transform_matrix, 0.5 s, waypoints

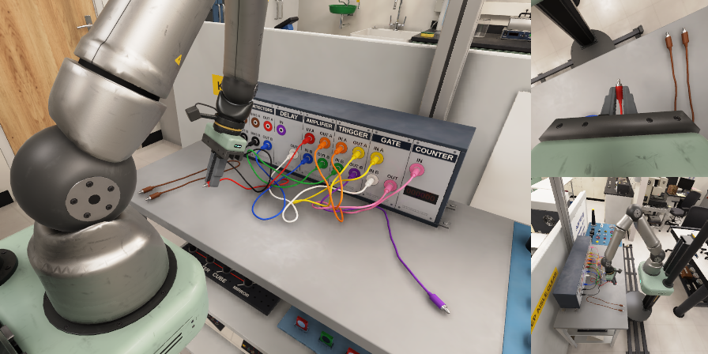R 359 132 905, -35 12 -93, 32 95 0, 11. Base. Camera -78 -336 1306, 69 50 -53, 59 -81 1
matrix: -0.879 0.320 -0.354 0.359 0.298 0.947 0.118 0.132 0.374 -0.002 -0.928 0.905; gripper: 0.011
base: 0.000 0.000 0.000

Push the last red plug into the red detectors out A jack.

matrix: -0.338 0.932 -0.133 0.396 0.866 0.363 0.344 0.136 0.369 0.001 -0.929 0.937; gripper: 0.000
